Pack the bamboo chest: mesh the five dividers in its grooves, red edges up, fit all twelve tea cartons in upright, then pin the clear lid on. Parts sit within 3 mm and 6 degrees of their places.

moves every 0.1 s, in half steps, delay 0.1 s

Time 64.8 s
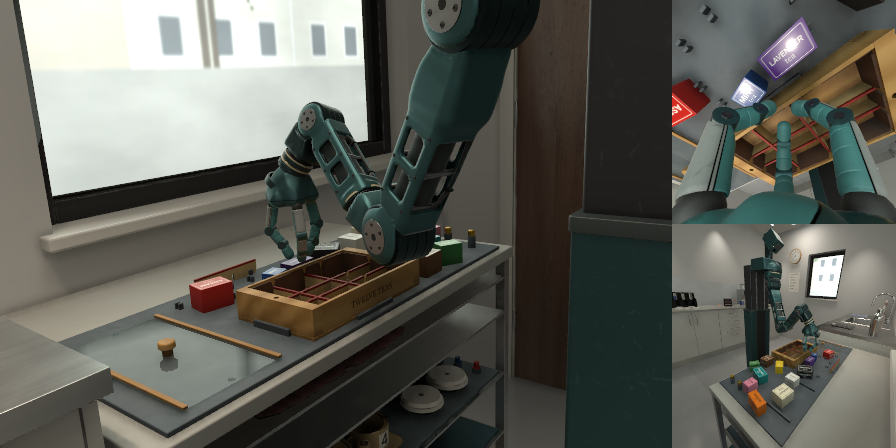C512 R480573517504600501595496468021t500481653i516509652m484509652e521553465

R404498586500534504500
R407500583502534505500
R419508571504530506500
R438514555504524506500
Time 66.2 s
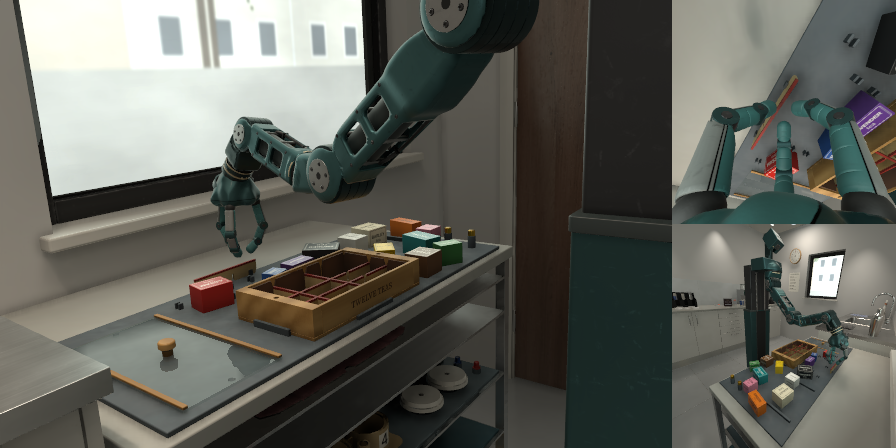C512 R450577543500600500577500436021t500481653i516509652m484509652e503532481

R499516502
R499532502500502500500
R501540503t500503500i498499500m502499500
R502536501t500506500i496498500m504498500
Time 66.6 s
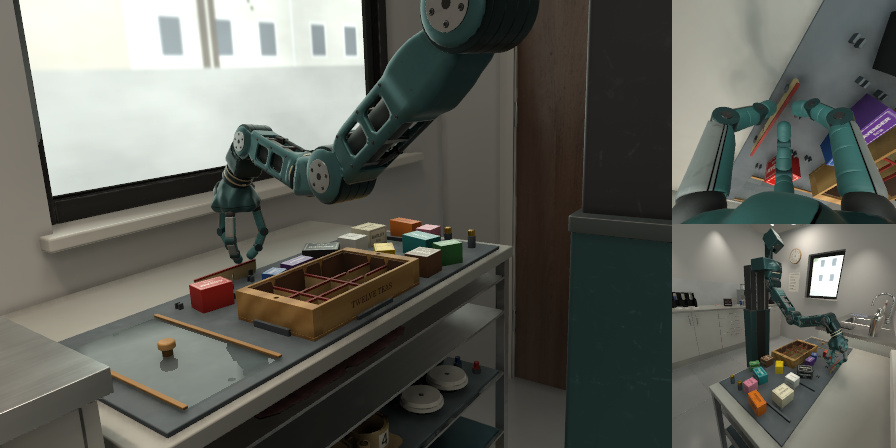C512 R450581544500600500576500435021t500481653i516509652m484509652e503532480

R500522500
R501510498t500506500i496498500m504498500
Rt500506500i496498500m504497500
Rt500506500i496498500m504498500
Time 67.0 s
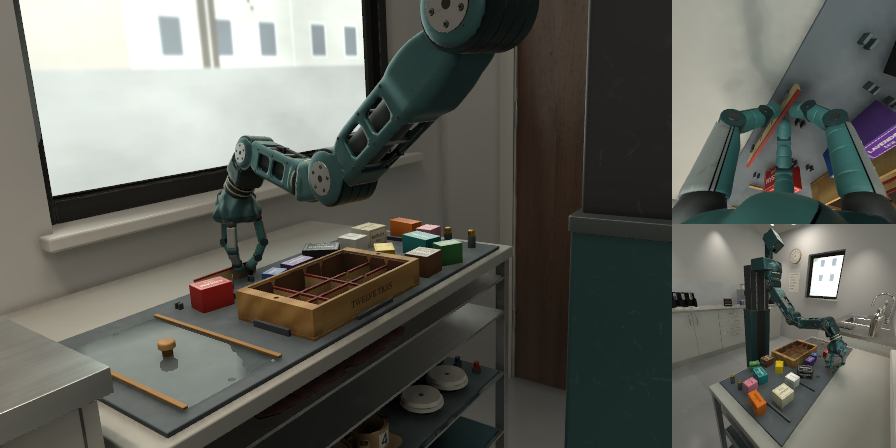C512 R450586544500600500576500435011t500488653i512507652m488507653e503533480

Rt500500499i498499500m505497500
Ri501500500m506497500
Rm506496499
Rt500503499i498499499m503498498
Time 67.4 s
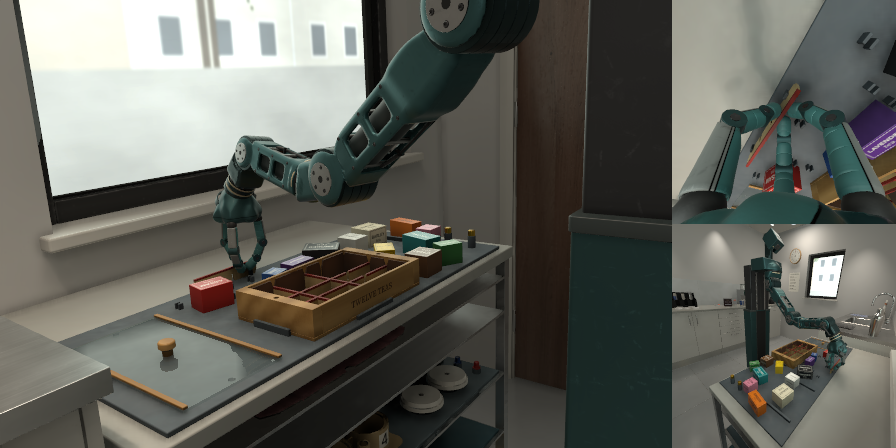C512 R450585544500600500576500435008t500487653i511507653m491505654e504533480

Rt500514494i485491492m515492490
Rt500524487i473484481m526485479
R500494500t500529480i469482473m533481469
R500484500t500529480i473484476m531482471e500484500
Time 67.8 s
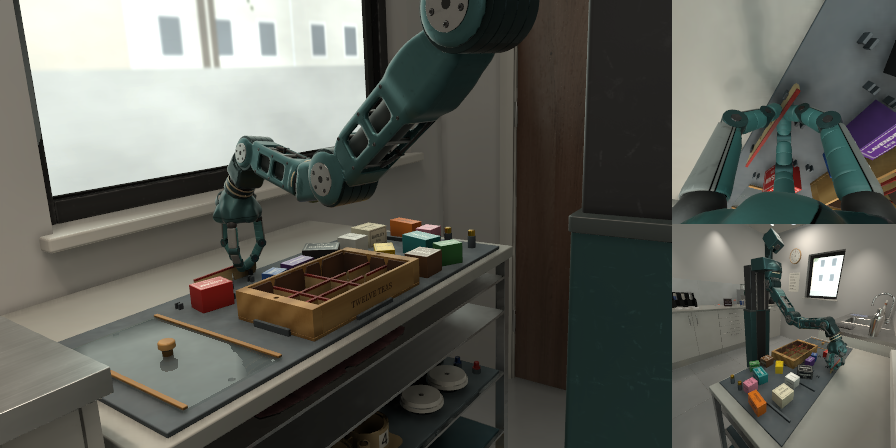C512 R450585544500600500576500435000t500489653i506503650m494503652e504533480

R500472500i472484474m530482472e500468500
R498462499t500529481e499456502
R498454499e499454502
R500444500e499454502
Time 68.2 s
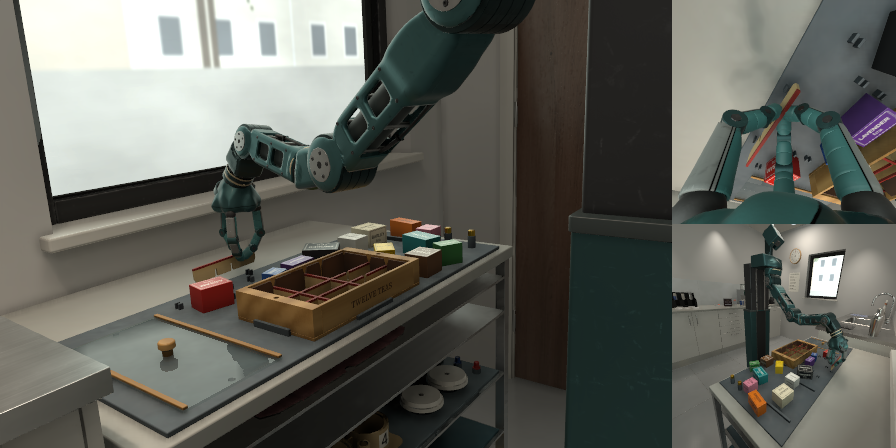C512 R450579544500600500576500435000t500489652i506503650m495503651e504528480

R500444500e499456502
R500454500e500458500
R500460500e500458500
R500458500e500458500
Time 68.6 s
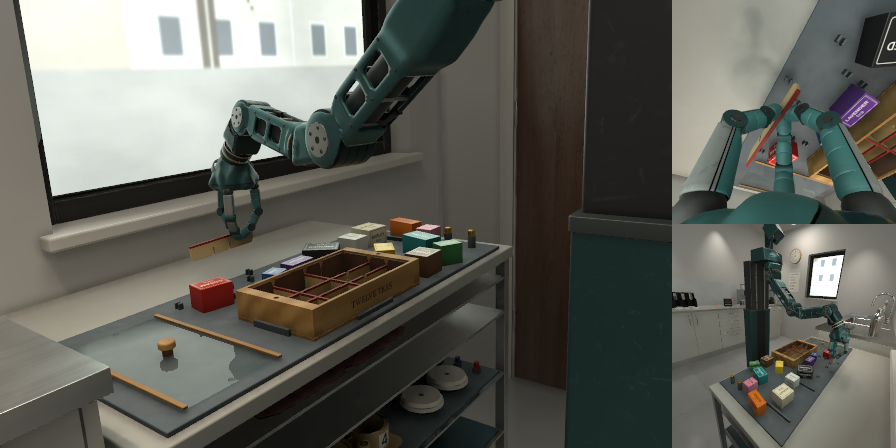C512 R450568544500600500576501435000t500489652i506503650m495503651e503518480

R500458500e500458500
R500458500e500458500
R500462500m529482473e500458500
R500460500e500458500
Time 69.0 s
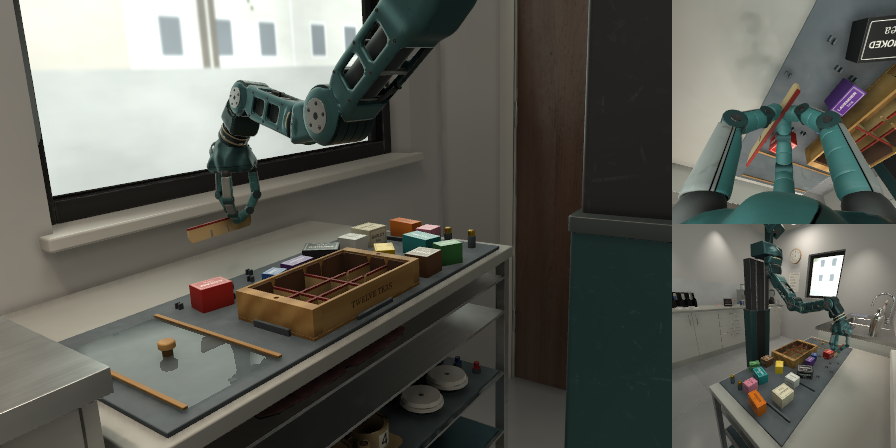C512 R450559544500600500576500435000t500489652i506503650m495503651e503509480

R500458500e500458500
R500456500e500458500
R501458498e500458500
R501458498e500458500
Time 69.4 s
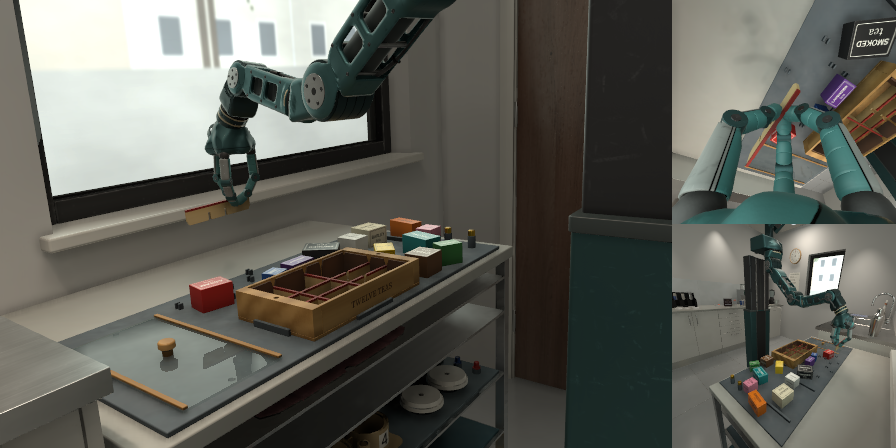C512 R450550544500600500576500435000t500489652i506503650m495503651e503500480

R500458500e500458500
R500460500e500458500
R500460500m529482474e500456500
R502464501e500456500
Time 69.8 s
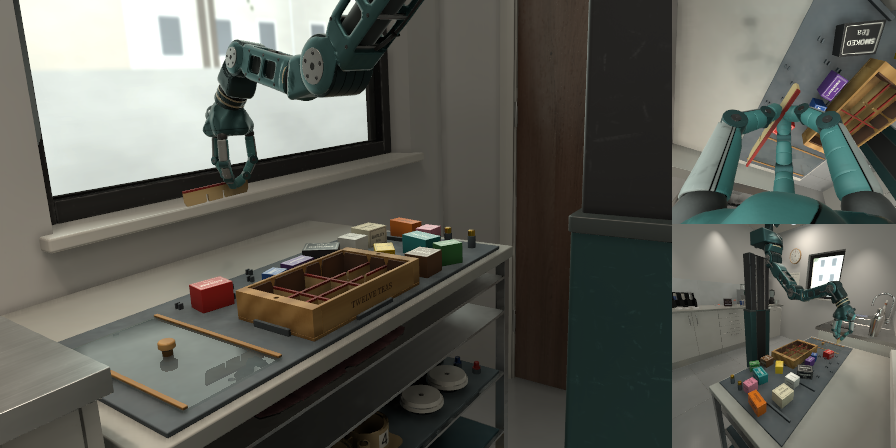C512 R450541544500600500576500435000t500489652i506503650m495503651e503491480

R500470500t500529480m529482474e500462500
R500482500m529482474e500476500
Rm529482474
Rm528482474
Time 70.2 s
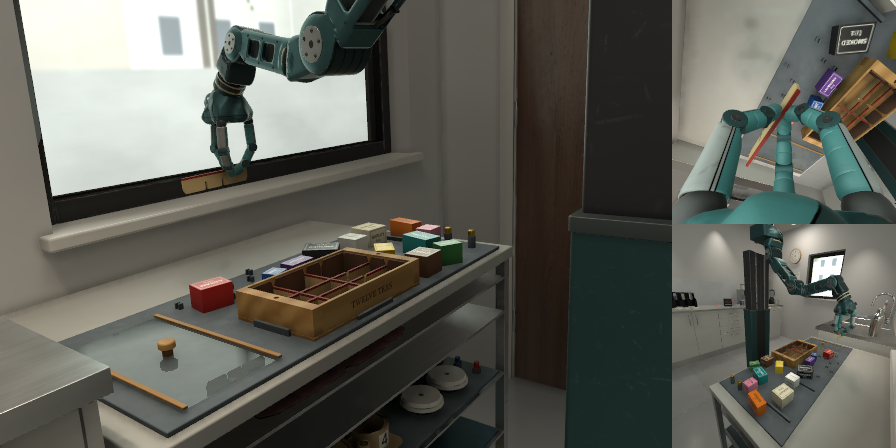C512 R450536544500600500576500435000t500489652i506503650m495503651e503484480

R500498500m528482474
Rm528482474
Rm528482474
Rm528482474
R505500498500496500500m528482475
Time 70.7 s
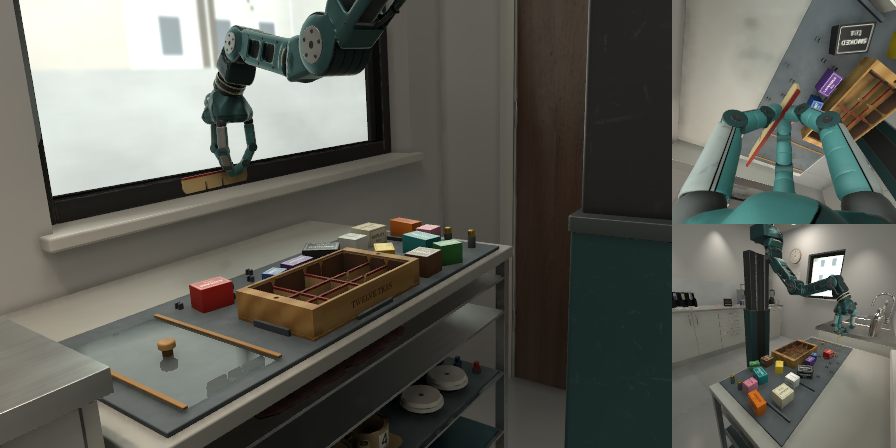C512 R450536544500600500576500435000t500489652i506503650m495503651e503484480

R514500493500486500500m528482475
R532500484500470500500m528482475
R552498473500454500500m528482475
R571500464500438500500m528482475
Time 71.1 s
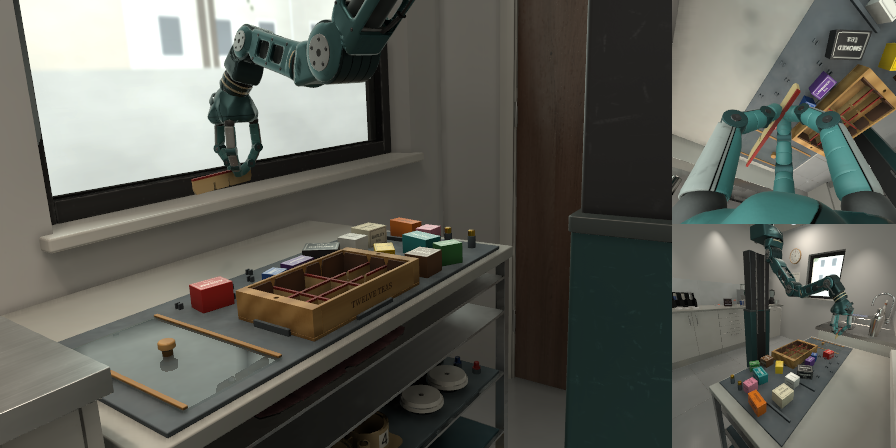C512 R455536541500600500585500447000t500489652i506503650m495503651e506487479

R580506460498428499500m528482475
R583524459498422499500m528482475
R581544458498422499500m528482475
R581570458498422499500t501530480m528482475
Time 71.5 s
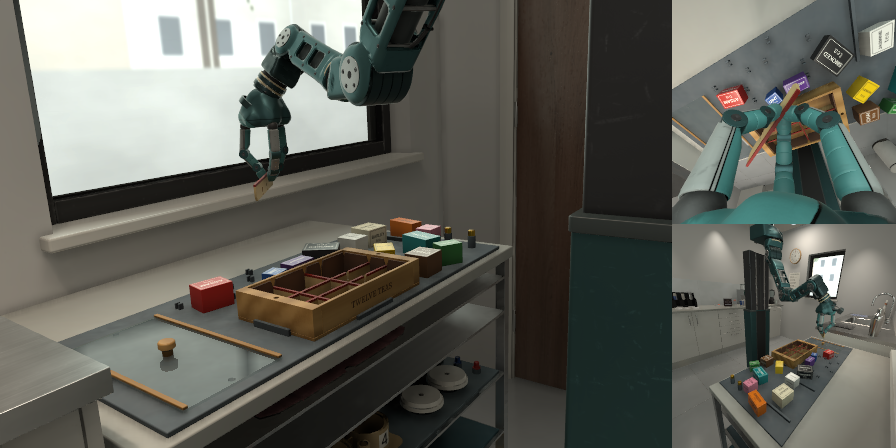C512 R471539533500600501600500497000t500489652i506503650m495503651e517495475

R583590459498422499500m528482475
R583600457498422499500m527482475
R578598459498426499500m527482475
R569586465498436499500t501530479m527481475
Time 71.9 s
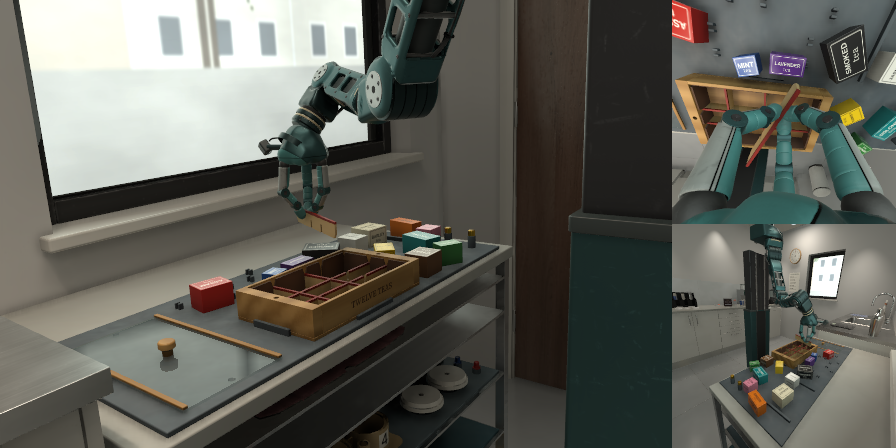C512 R489558524500600501586500551000t500489652i506503650m495503651e526501471

R552568473500450500500t501530479m527481475
R532542484500470500500t501530479m527481475
R515520491500484500500t501530479m527481475
Rt501530479m527481475
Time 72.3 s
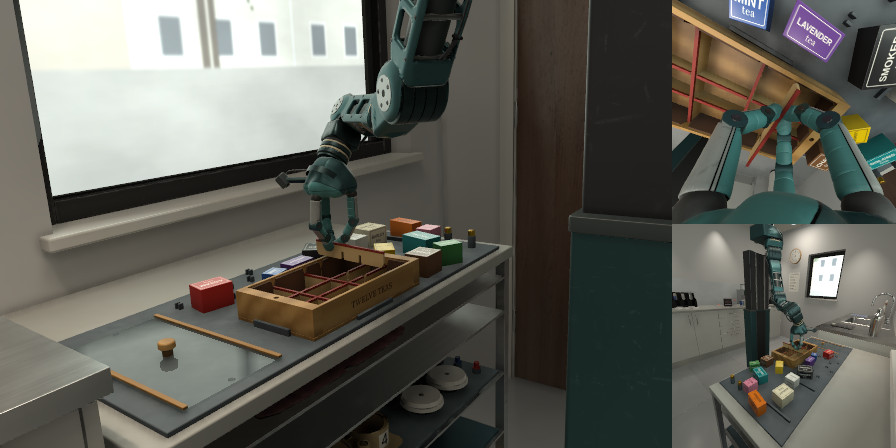C512 R498571519499600500566500575000t500489652i506503650m495503651e530503470

Rt501530479m527481475
Rt501530479m527481475
Rt501530479m527481475
Rt501530479m527481476
Rt501530479m527481476
Rt501530479m527481476
Rt501530479m527481476
Rt501530479m527481476
Rt501530479m527481476
R502500501499500497500t501530479m527481476
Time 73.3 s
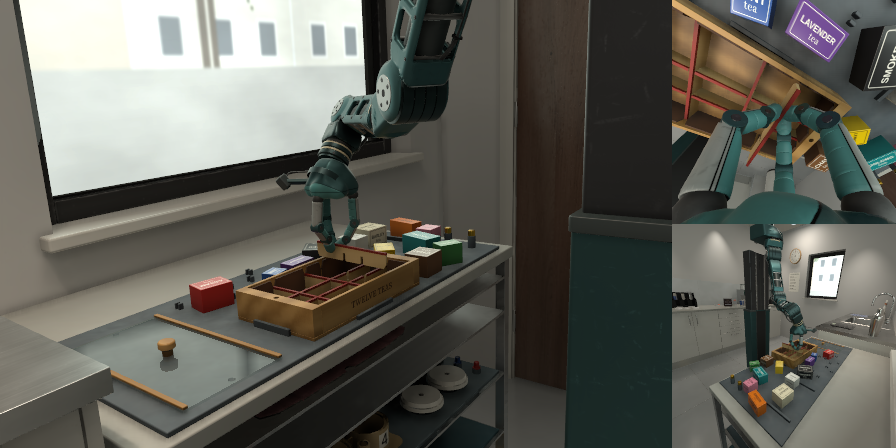C512 R498571519499600500565500576000t500489652i506503650m495503652e530503470

R503502503497500497500t501530479m526481476
R502504505497500497500t501530479m526481476
R501506503t501530479m526481476
R500508500t501530479m526481476
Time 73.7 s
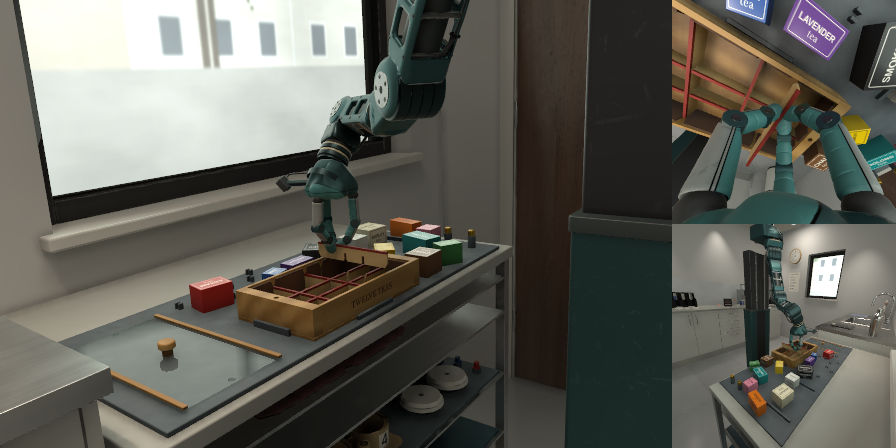C512 R499572519501600499565500576000t500489652i506503650m495503652e529501472

R501514498t501530479m526481476
R500520500t501530479m526481476
R500522500t501530478m526481476
R500522500t501530478m526481476
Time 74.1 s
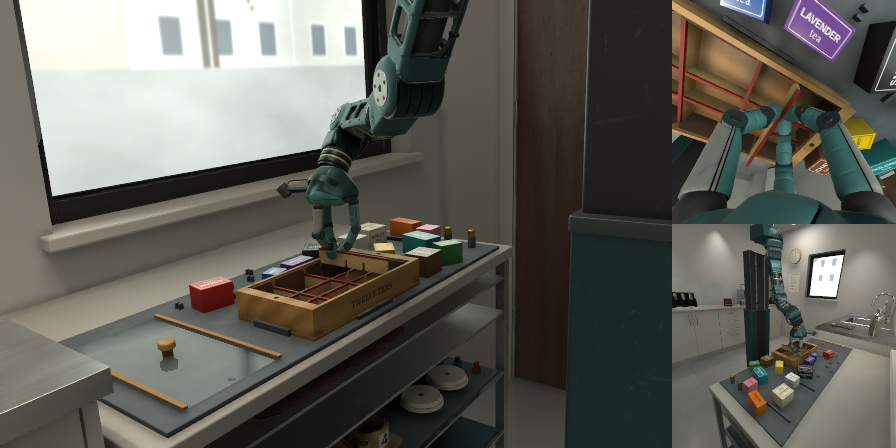C512 R499575519501600499565500576000t500489652i506503650m495503652e529501473

R500524500t501530479m526481477
R500524500t501530479m526481477
R500522500t501530479m526481477
R500520500t501530479m526481477
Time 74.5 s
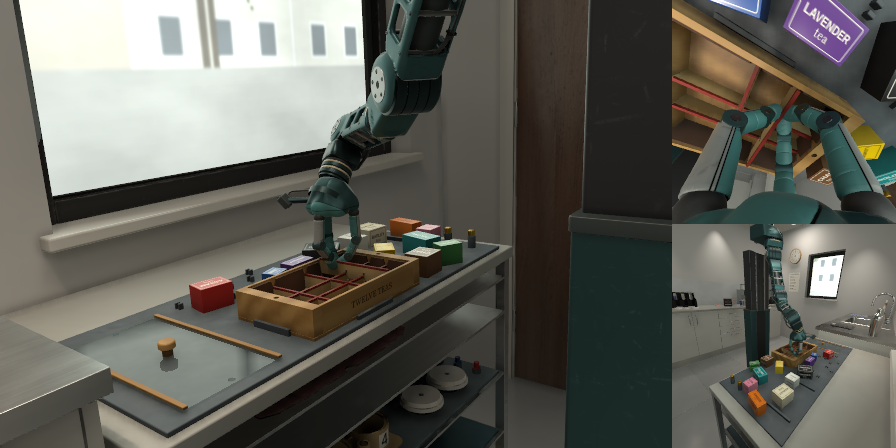C512 R499580519501600499565500576000t500489652i506503650m495503652e529499474

R500514500t501530479m526481477
R500508500t501530479m526481477
Rt501530479m526481477
Rt501530479i472483474m525481477
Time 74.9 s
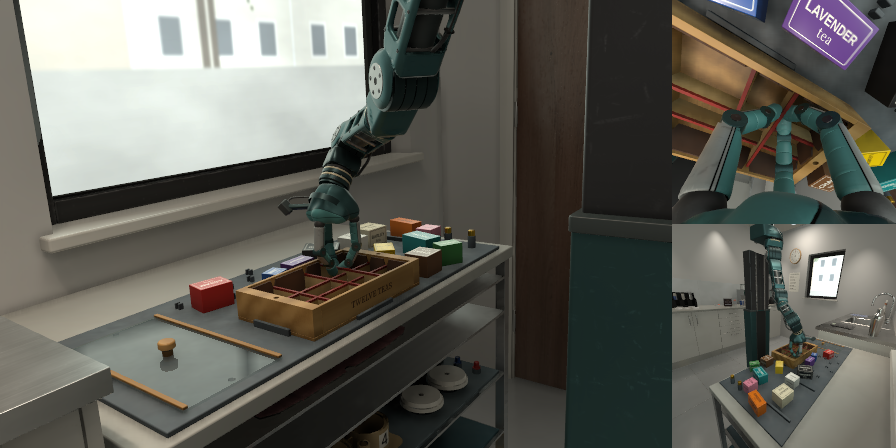C512 R499583519501600499565500576000t500489652i506503650m495503652e528498476

R500500500t501530479m525481477
Rt501530479i472483474m525481477
Rt501530479i472483474m525481477
Rt501521488i480488485m517487487
R500502500t500505497i495497497m504497497
Rt500499500i501500500m499500500
Rt500499500i501501500m499501500
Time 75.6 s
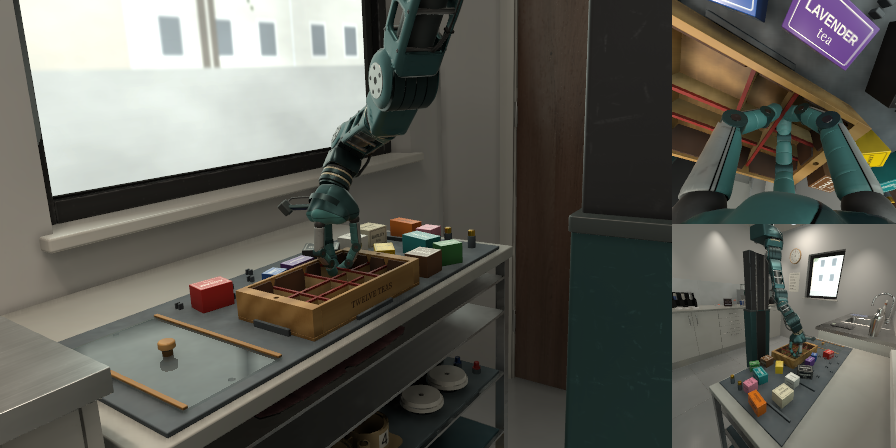C512 R499583519501600499565500576000t500488652i506503650m494503652e528498476

Rt500499500i502501500m499501500
Rt500499499m498501499
Rt500497499i503502499m497502499
hold
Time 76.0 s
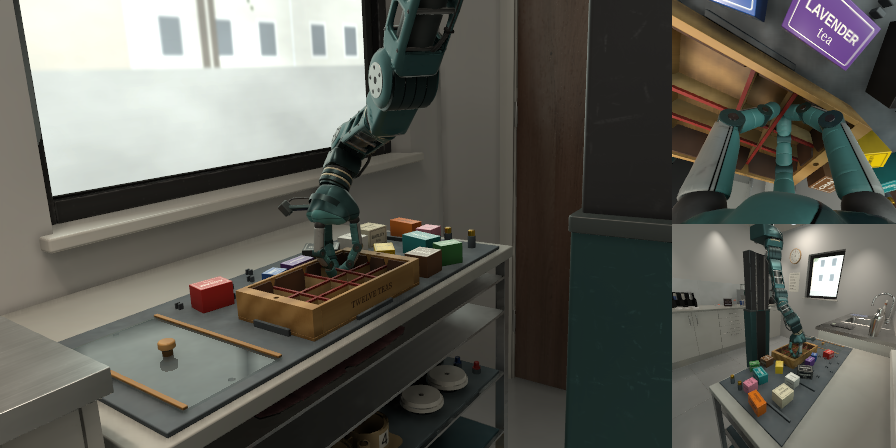C512 R499583519501600499565500576006t500485653i508505651m492505652e528498477

Ri502501500
R500496500t500501500
R500490500
R500474500
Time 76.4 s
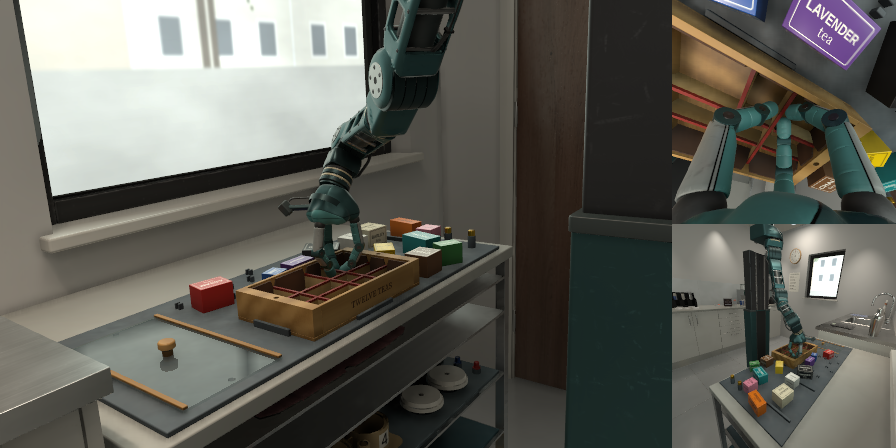C512 R499583519501600499565500576010t500483652i510506650m489506651e528498476

R500458500t500499500i502501501m497502501
R504456502500504500500t500494500i508505502m492505501
R508466502500512500500t500488500i513508502m487507501
R518480504498526499500t500484500i517510501m484509500
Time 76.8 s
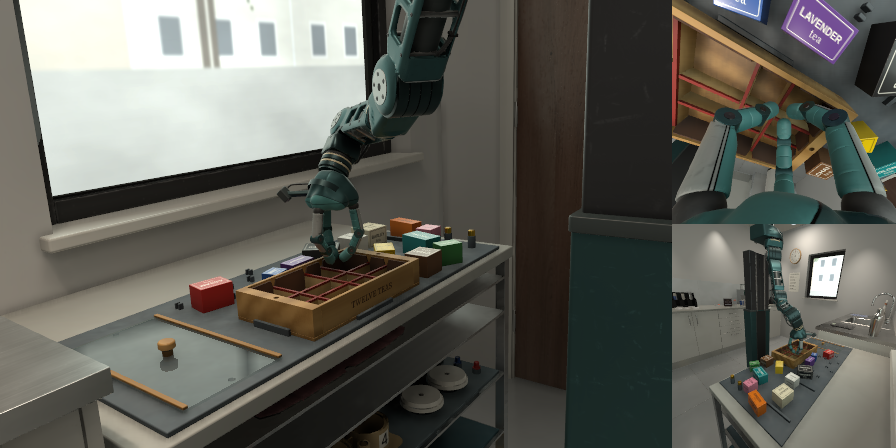C512 R499576520501600499566500575015t500483652i512507651m487508652e529501473

R531490510500542500500t500482500i517510500m483510500
R543498513500556500500t500483500i517510500m484509500
R551500514500566500500
R554500516502572501500
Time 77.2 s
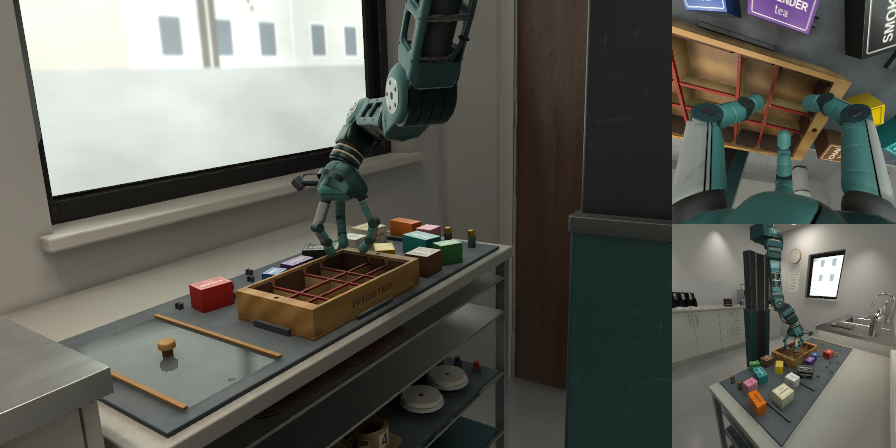C512 R505573521501600498584500554058t500462652i532518652m468518652e534504468

R554500516503574499500
R553500518503572499500
R553500518503572499500
R553502518502572501500
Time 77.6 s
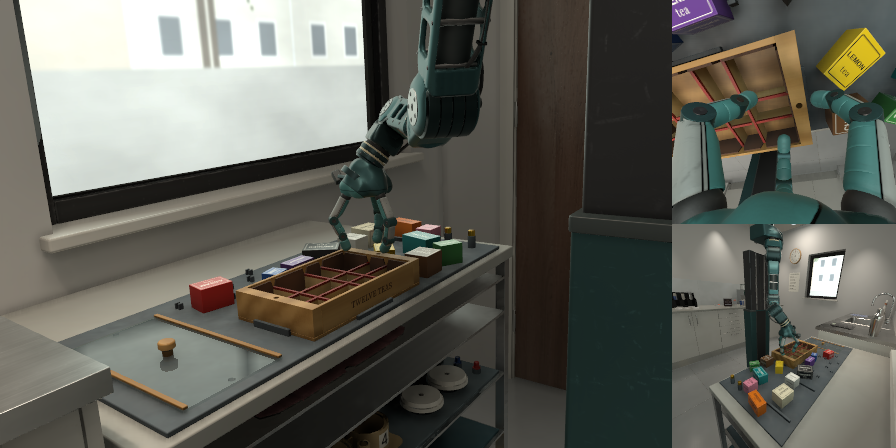C512 R517573525500600499600500503071t500456652i538522652m463522652e540508461

R553500518500572500500
R554500516501572498500
R552500515501574498500
R552500515503574499500
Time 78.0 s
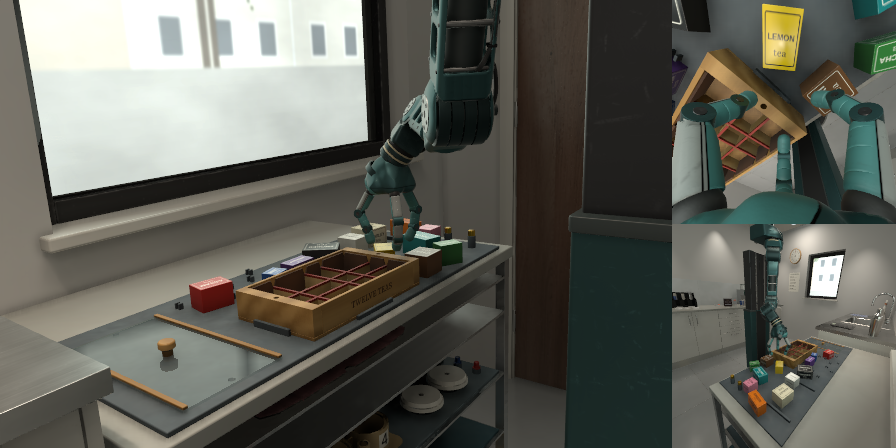C512 R528573529500600499588500452071t500456652i538522652m462522652e544511455

R552500517501570498500
R548500515501564498500
R538500513501554498500
R525500507501538498500
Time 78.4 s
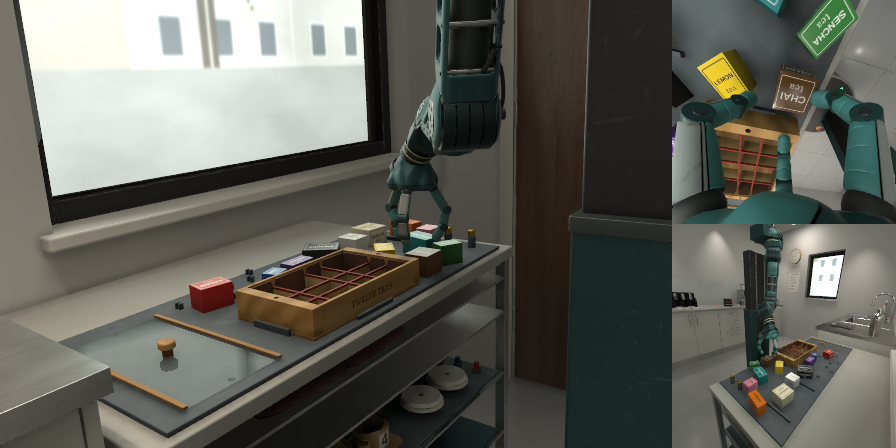C512 R539573532500600500552500415071t500456652i538522652m462522652e545512452

R515500505501520498500
R506500501501508498500
hold
hold
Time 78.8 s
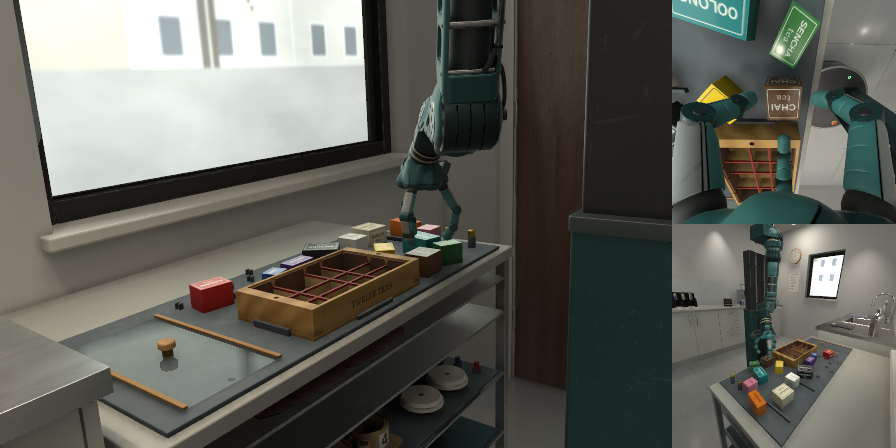C512 R543573534500600500535500406071t500456652i538522652m462522652e545512451

hold
hold
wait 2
R500506500
R499514502
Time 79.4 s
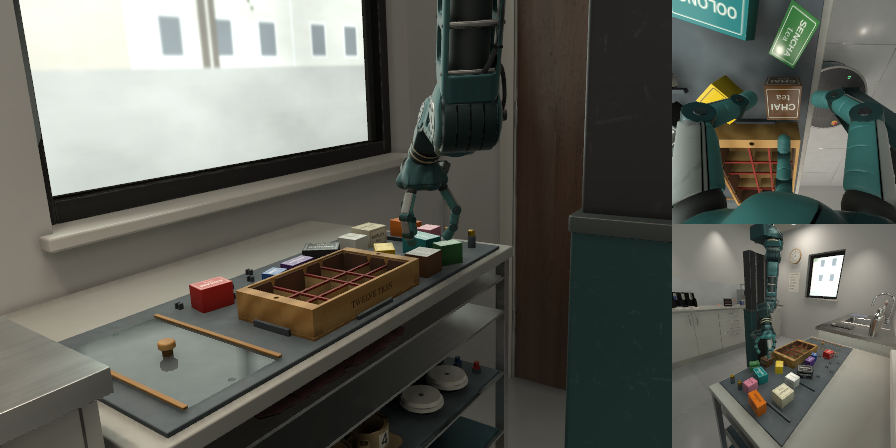C512 R543573533501600500535500406071t500456652i538522652m462522652e545512451

R499528502
R497538501
R498534499499502502500
R500522500t500502500i498499500m502499500
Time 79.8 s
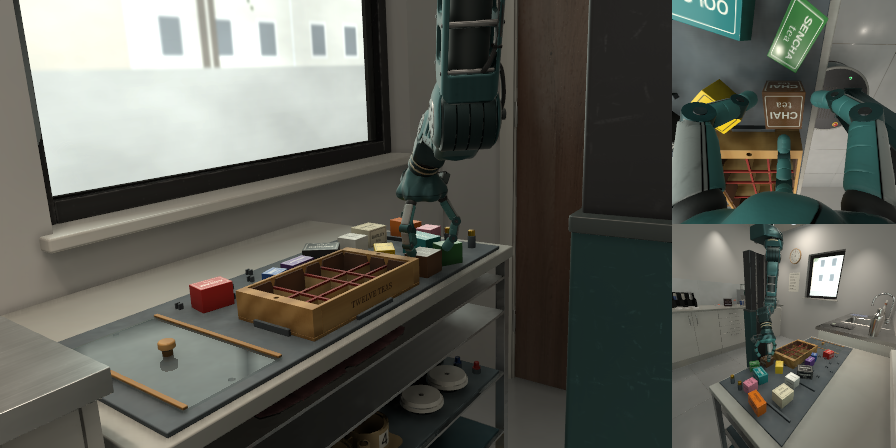C512 R543579534500600500535500406071t500456652i538522652m462522652e545512452

R502510501502500501500t500504500i496498500m504498500
R500504500t500505500
R500502500t500505500i496498500m504498500
Rt500505500i496498500m504498500
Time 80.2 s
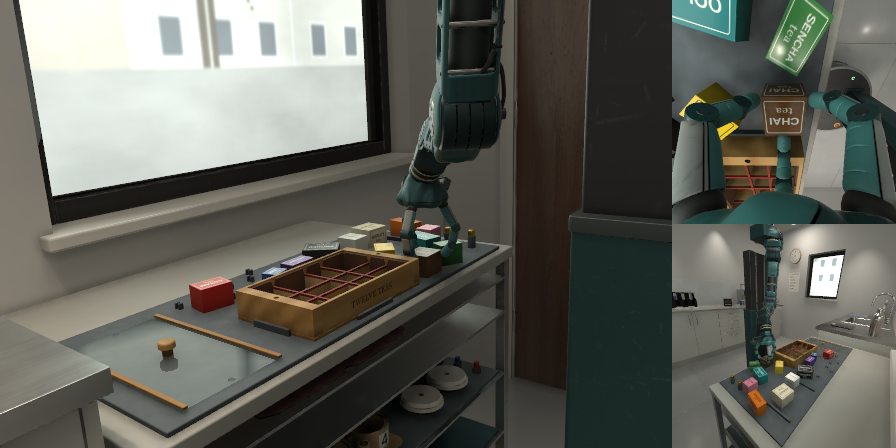C512 R543581534500600500535500406063t500460652i535520652m465520652e545512452

R500500500i496498500
Rt500503499i496498499m504497499
Rt500507498i491495497m510494497
Rt500511497i486492496m514492495
Rt500510497
